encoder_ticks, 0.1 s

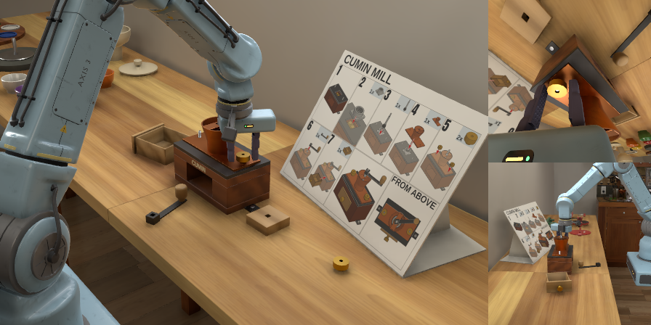R joints -25 30 -13 105 -5 54 -67, 534 133 111, 0 0 -100, -87 49 0, 35. Torso joints 515. Base. Camera -148 -772 672, 55 70 -45, 79 -61 1
1760,2389,1898,3240,1993,2659,1282,35,515,0,0,2048

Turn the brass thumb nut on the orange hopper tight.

1832,2379,1983,3250,1939,2649,1014,35,516,0,0,2048
